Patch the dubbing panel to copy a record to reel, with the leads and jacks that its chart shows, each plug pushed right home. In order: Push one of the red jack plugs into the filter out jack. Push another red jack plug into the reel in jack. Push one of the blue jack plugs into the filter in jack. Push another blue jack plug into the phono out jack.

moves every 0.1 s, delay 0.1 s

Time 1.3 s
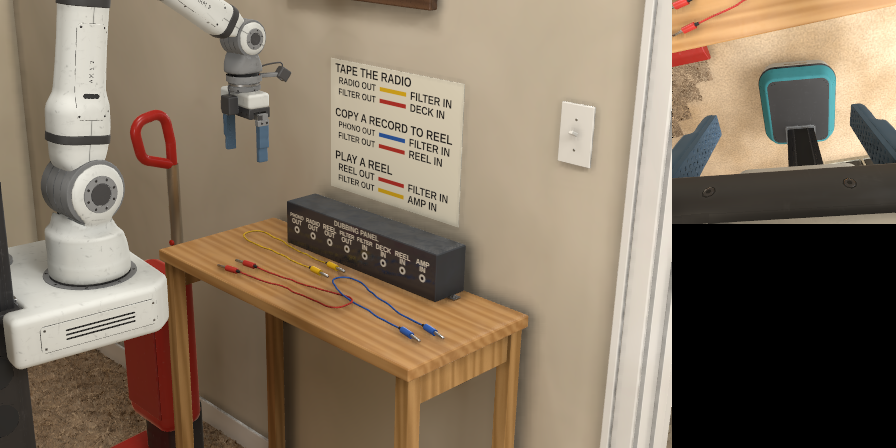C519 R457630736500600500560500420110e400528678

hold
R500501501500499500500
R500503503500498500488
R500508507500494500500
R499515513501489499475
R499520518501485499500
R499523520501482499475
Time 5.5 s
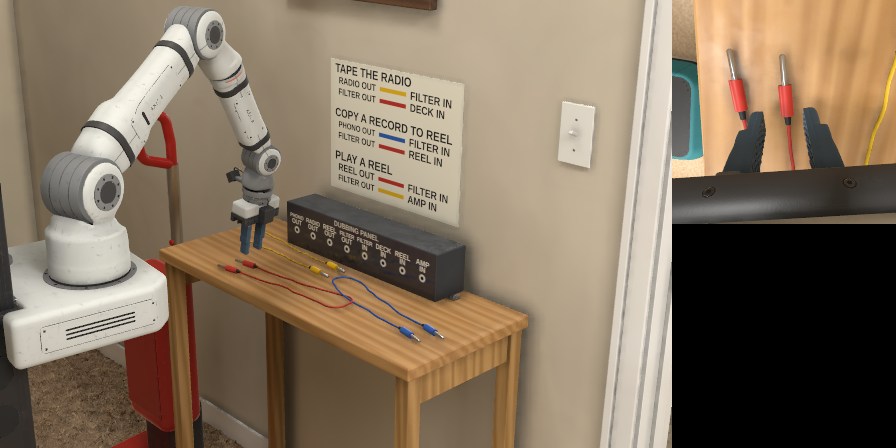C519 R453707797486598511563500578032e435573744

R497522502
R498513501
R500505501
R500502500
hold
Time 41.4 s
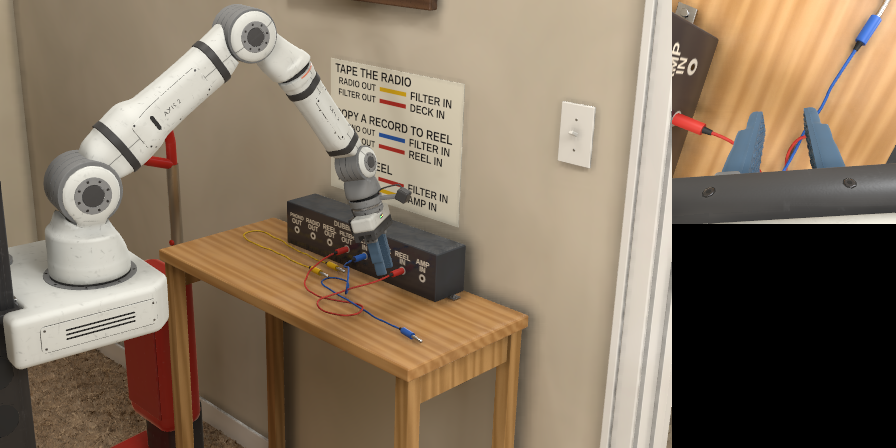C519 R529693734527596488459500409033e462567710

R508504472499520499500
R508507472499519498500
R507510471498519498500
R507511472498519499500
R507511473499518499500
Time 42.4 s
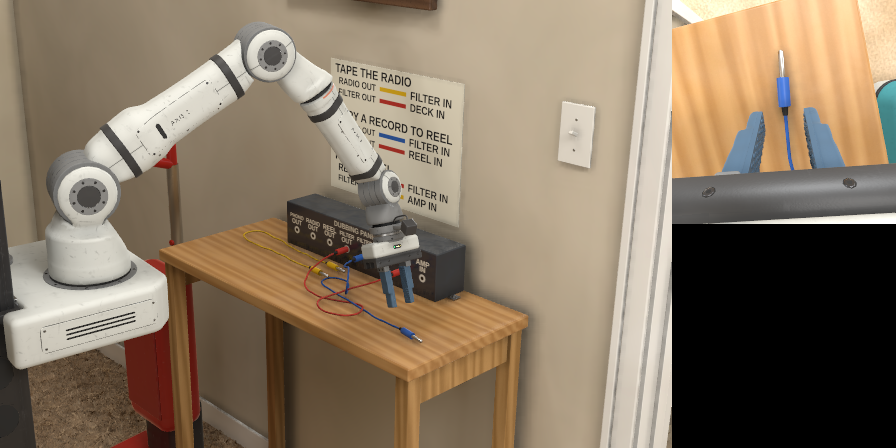C519 R535700710519594471417500445033e470574704

hold
hold
R501502500
R501506498
R503514495
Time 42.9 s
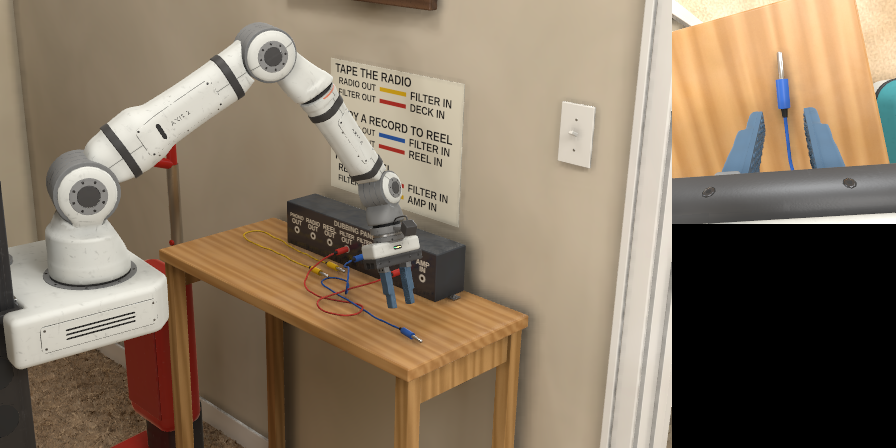C519 R536701710519594471416500445033e471575703

R505521493
R505526492
R505525492500499500500
R503517494
R502509497
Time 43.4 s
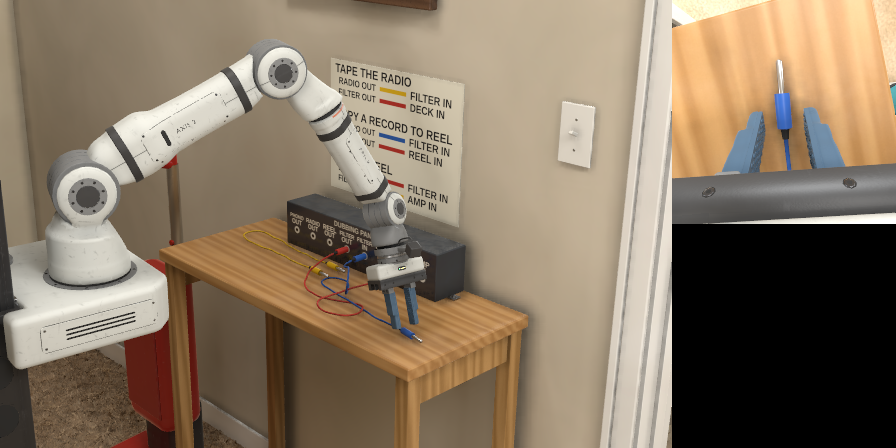C519 R538713706519594472417500445033e476583703

R501503499
hold
hold
R500500500500500500468
hold
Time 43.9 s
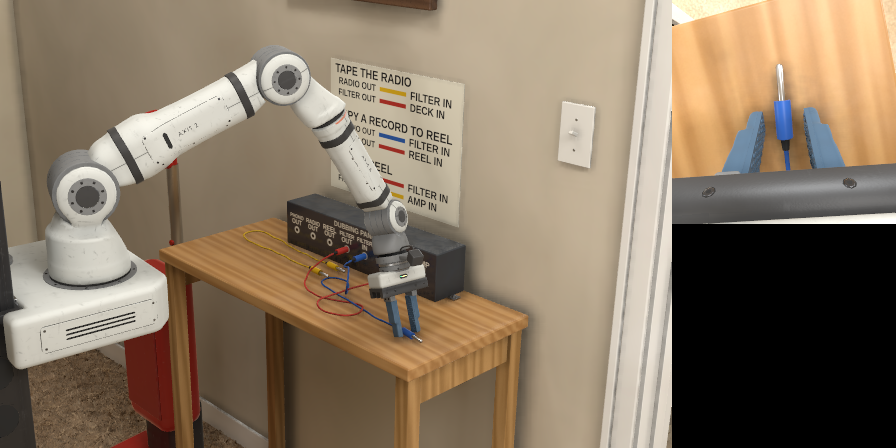C519 R539714706519594472417500445033e477584703

hold
hold
hold
hold
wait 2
R499498500
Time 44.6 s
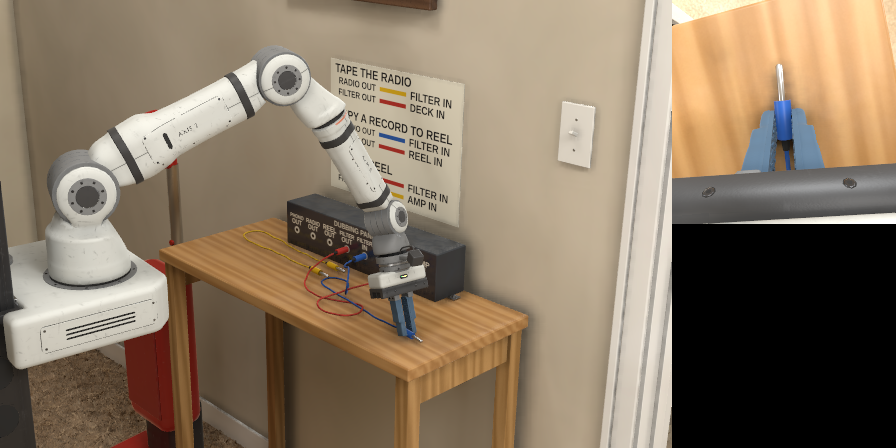C519 R539714706519594472417500445013e477584703

R499495500
R499488501
R497482504500498500500
R493477514500494500500
R488474524500490500500
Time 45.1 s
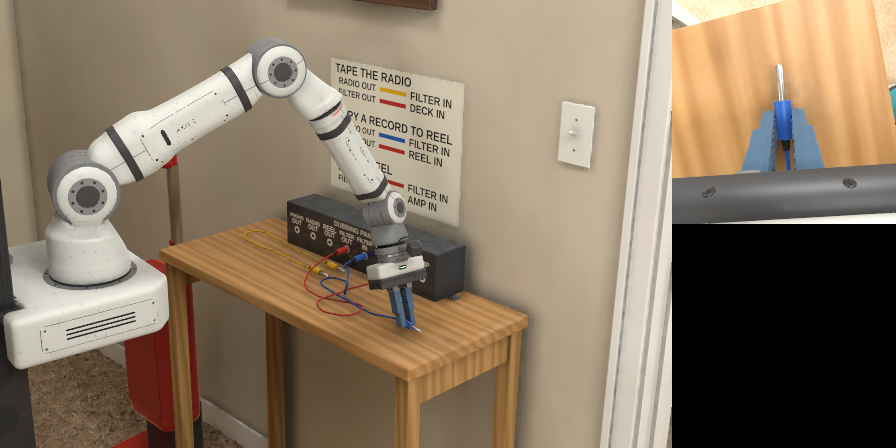C519 R536706710521594473420500440013e473578703

R485472535500487500500
R483472542500484500500
R482474545500483500500
R482476545500483500500
R483483545500483501500
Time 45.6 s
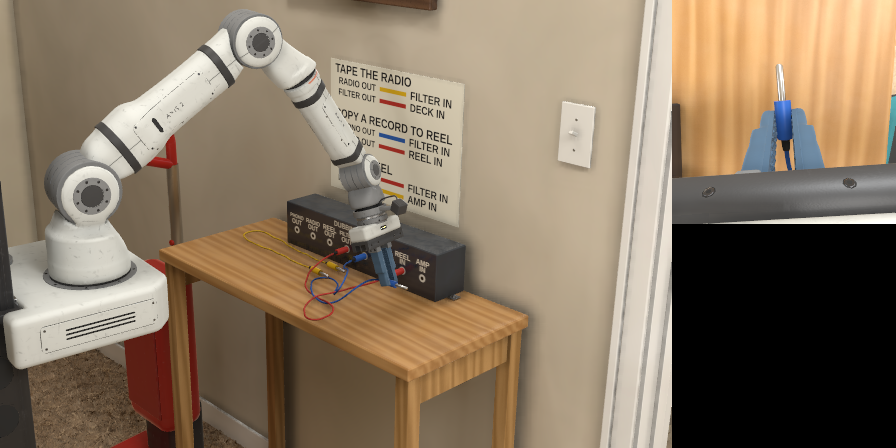C519 R528693730528594479439500421013e461567712

R483489546500483501500
R483495546500483500500
R482498546501483500500
R482499546501483500500
R482500545500483500500
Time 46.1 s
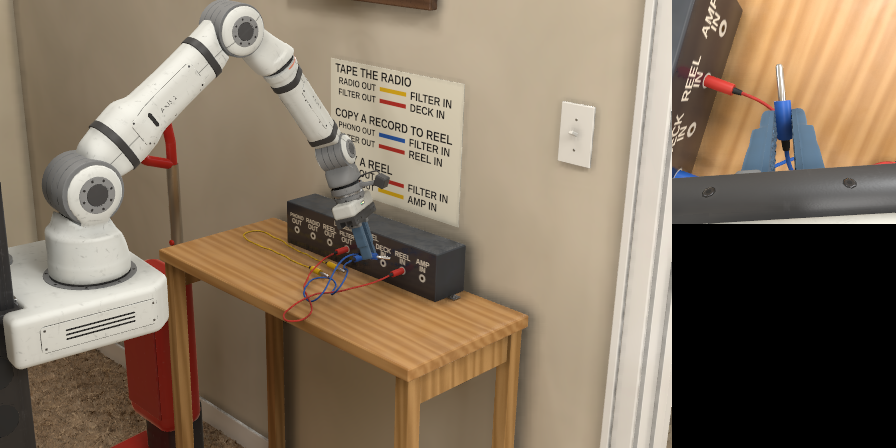C519 R519690755532594489467500406013e453566722

R481500544500483500500
R479500543500483500500
R476499541501483500500
R473500538501483500500
R471500535500483501500
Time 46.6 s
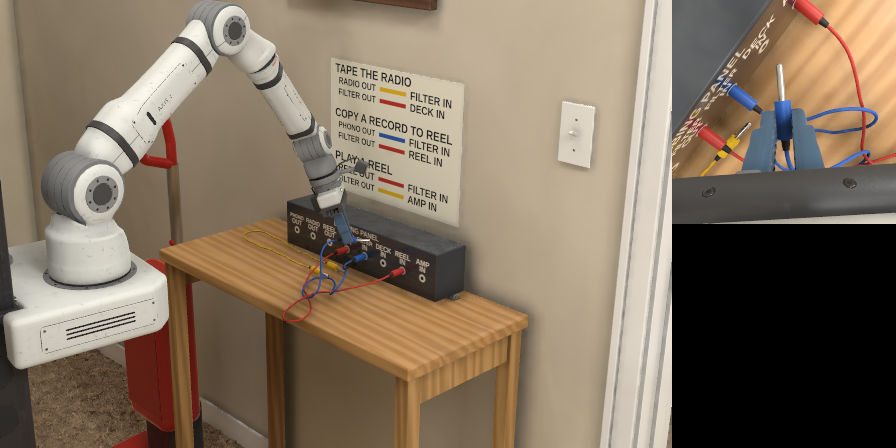C519 R507690778535594499498500400013e445567731

R470500535500483501500
R469500535500483500500
R469500534500483500500
R469500534501483500500
R469501534501483500500
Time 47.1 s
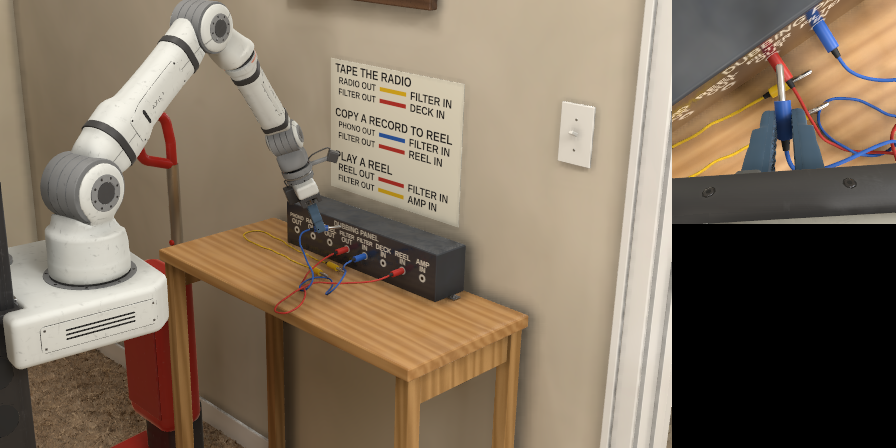C519 R490690796533594510530500405013e437567738

R469505535500483500500
R469510535500483500500
R469515535500484501500
R469518533500484501500
R473518529501485500500
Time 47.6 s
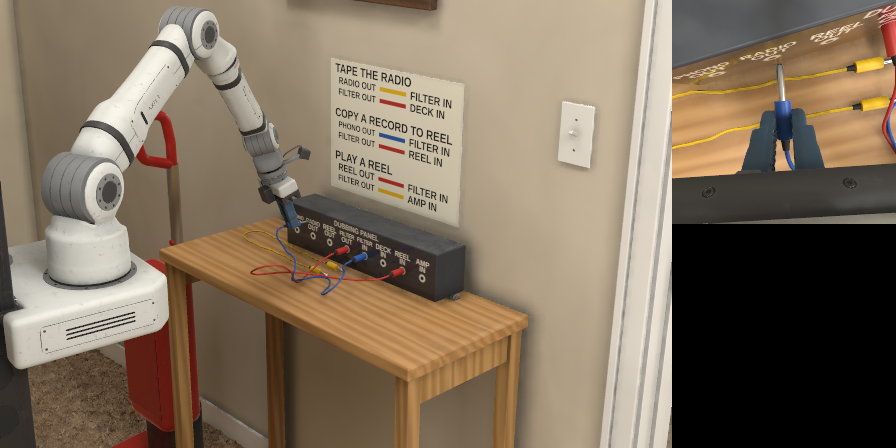C519 R474696815528594519557500418013e430573747

R478518524501488500500
R486517514500492500500
R494515507
R498510502
R499504500501500500500
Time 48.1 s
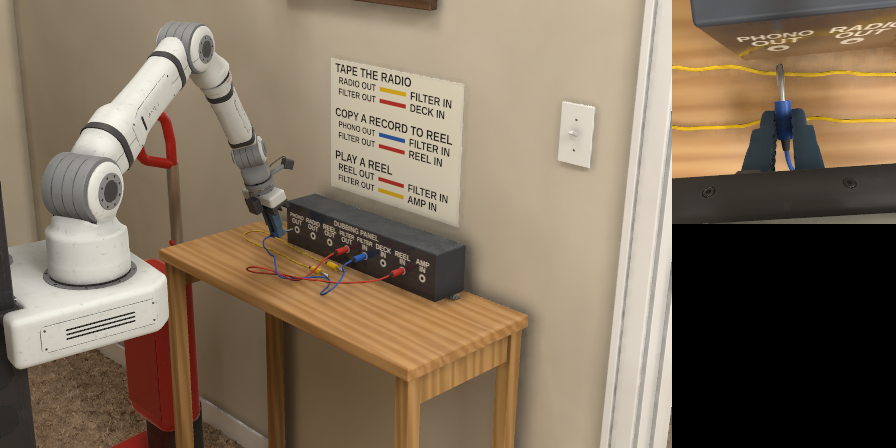C519 R467704822526594523567500426013e428580752

R500501500
hold
hold
hold
R502500501
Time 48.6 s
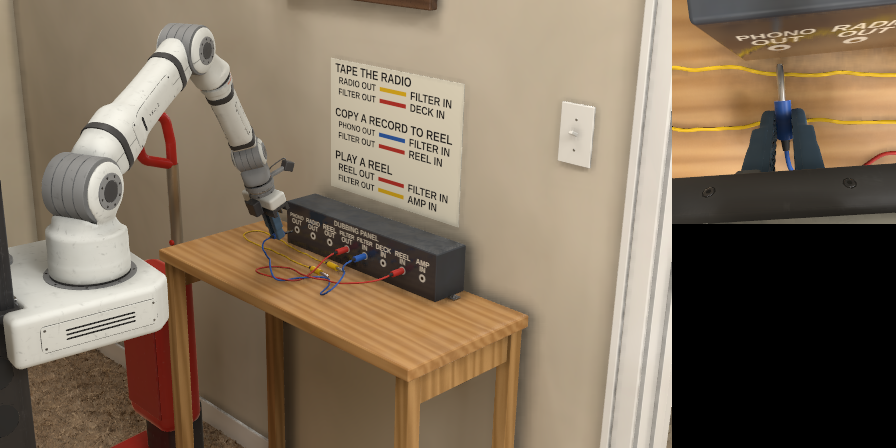C519 R467705822526594523567500426013e428580752

R505500503
R506500504
R506500505
R506499505
R506499505
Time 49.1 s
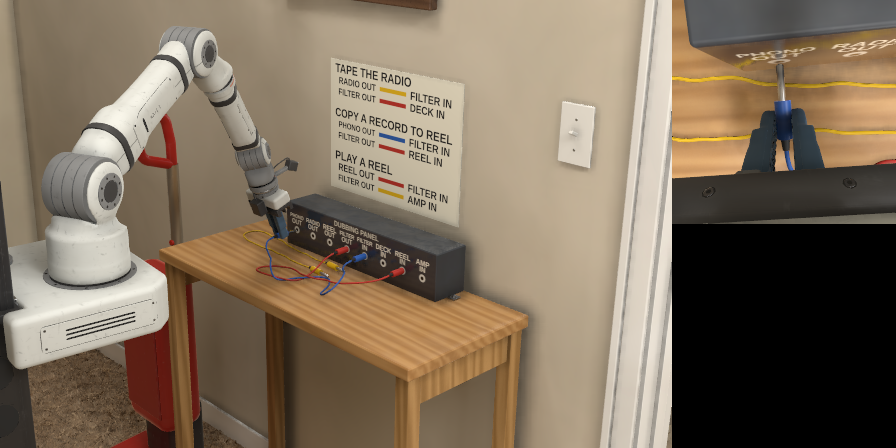C519 R470705824526594523567500426013e429583753

R507500506
R508500507
R508500507
R510500509
R510500509
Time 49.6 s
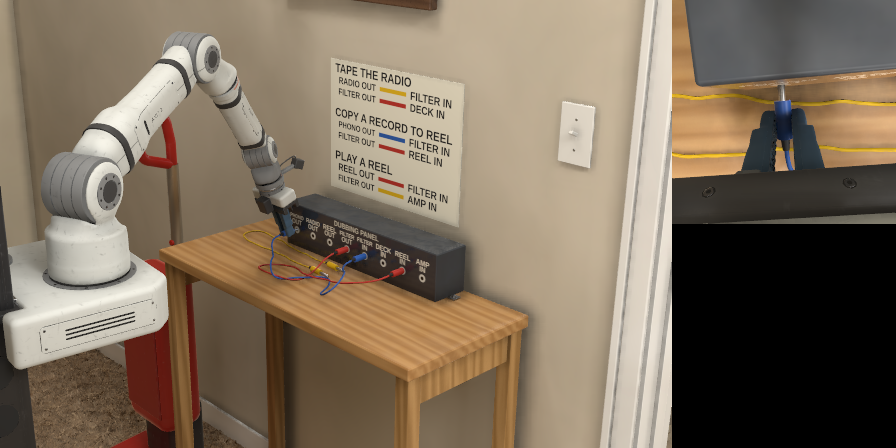C519 R473705827525594522567500426013e431586753

R511500510501500499500
R511501510
R509500508
R509500508
R508501507
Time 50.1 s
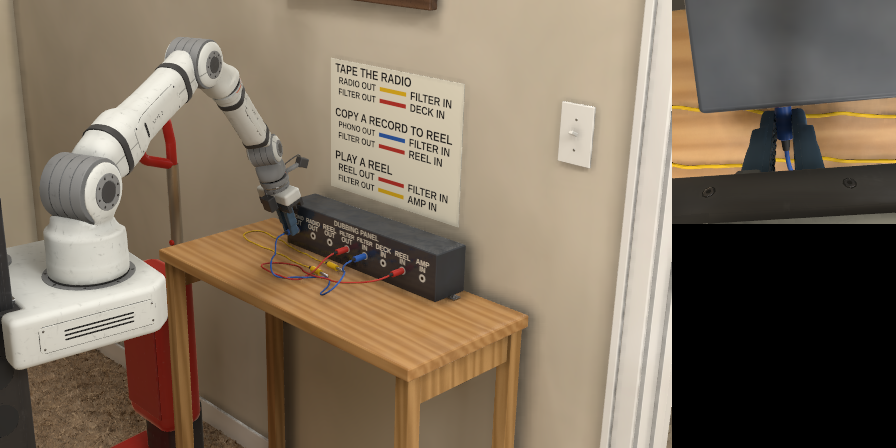C519 R475705829525594522568499426013e432588754

R505501505
R502501502
R501501501
hold
hold
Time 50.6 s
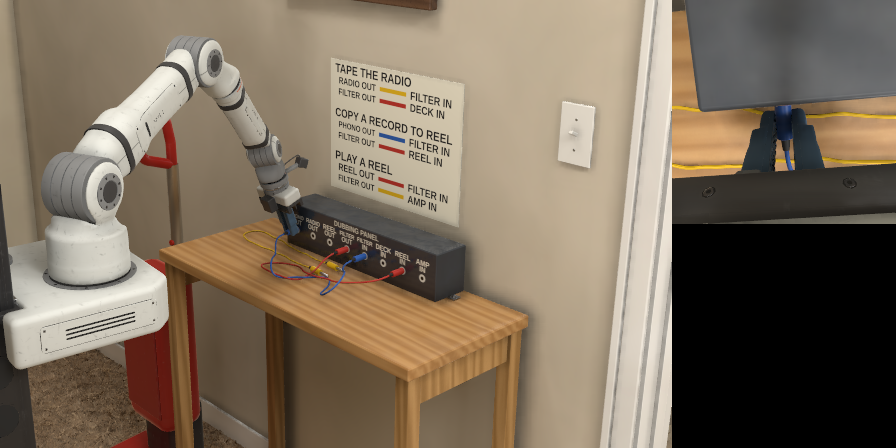C519 R475705829525594523568500426013e432587754

R500500500500500500500
hold
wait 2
R500500500500500500520
hold
hold
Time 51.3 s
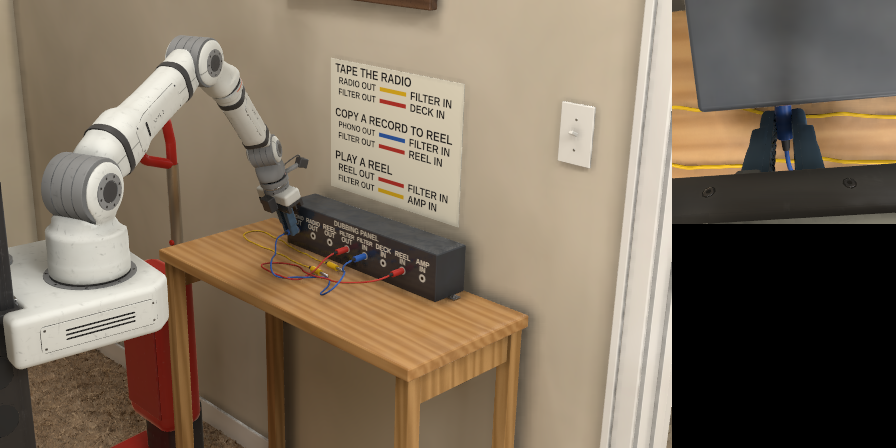C519 R475705829525594523568500426020e432587754

hold
hold
R500498500
R500494500501500499500
R497485497
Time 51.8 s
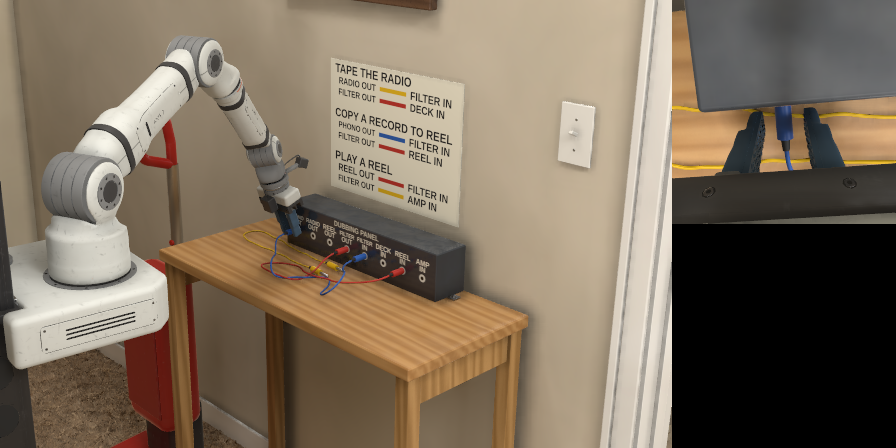C519 R475704829526594524568500426033e431586753

R493476494
R488469490
R485466486
R480467482
R477470479
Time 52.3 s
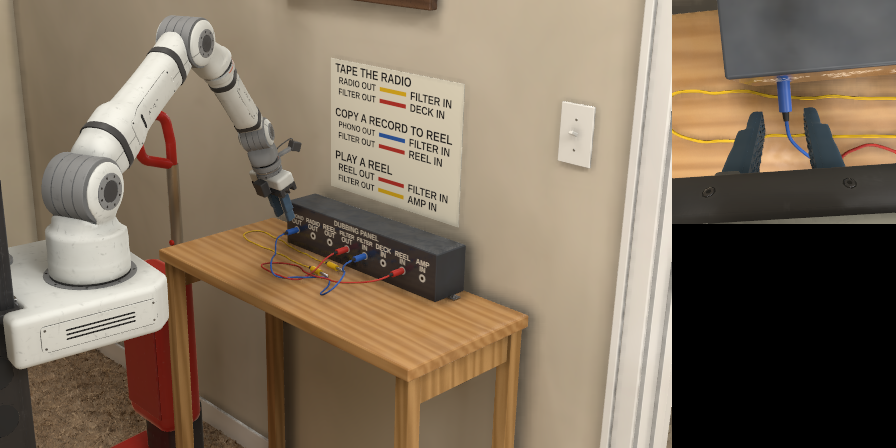C519 R470690824526593524568500426033e426571746

R477475478
R478479480
R484485486
R491491492
hold
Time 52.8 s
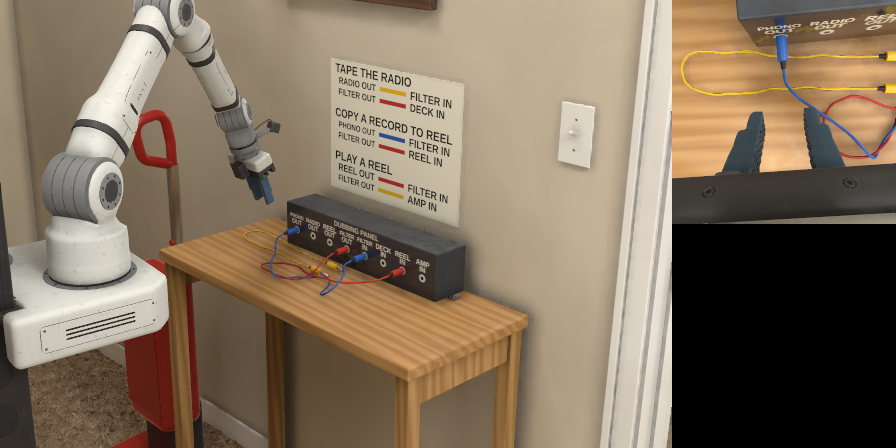C519 R459679814526593524568500426033e419559739

hold
R500500500
hold
hold
hold
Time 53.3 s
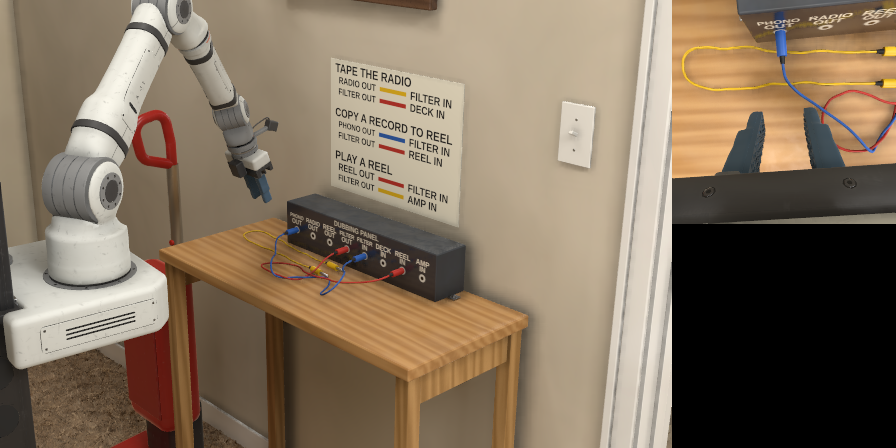C519 R459678814526594524568500426033e419559739

hold
hold
hold
hold
hold
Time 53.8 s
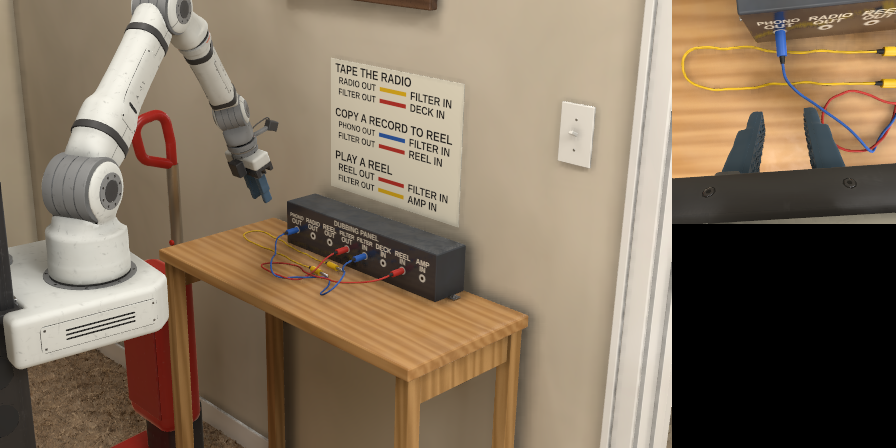C519 R459678814526594524568500426033e419559739

done
